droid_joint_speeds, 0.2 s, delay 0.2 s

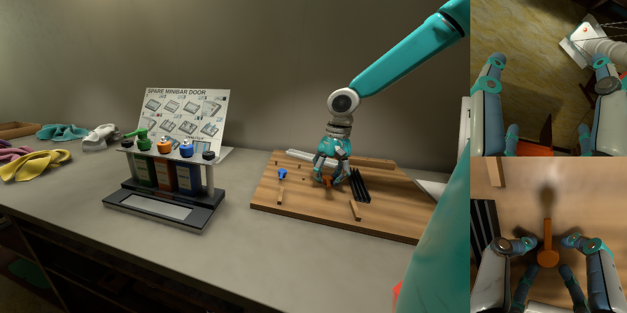R joints 41 103 -85 102 98 -44 27, 279 -596 840, 0 0 -100, 94 -35 0, 44, tips 0 -29 123, 29 0 123, 0 28 123, -28 0 124. L joints 88 78 -44 115 -61 113 -25, 347 300 1218, 0 0 -100, 0 -100 0, 126, tips 0 73 123, 73 0 123, 0 -73 123, -73 0 123. Torso joints 480. Base. Head -46 23. Camera 141 -66 1109, 64 -66 -39, -72 -70 0

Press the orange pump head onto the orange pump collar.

[0.00, 0.00, 0.00, 0.00, 0.00, 0.00, 0.00, 0.73, 0.000, 0.030, 0.000, -0.025, 0.000, 0.000, 0.000, -0.026, 0.000, 0.030, 0.000, 0.000, 0.00, 0.00, 0.00, 0.00, 0.00, 0.00, 0.00, 0.00, 0.000, 0.000, 0.000, 0.000, 0.000, 0.000, 0.000, 0.000, 0.000, 0.000, 0.000, 0.000, 0.000, 0.000, 0.000, 0.00, 0.00, 0.00]
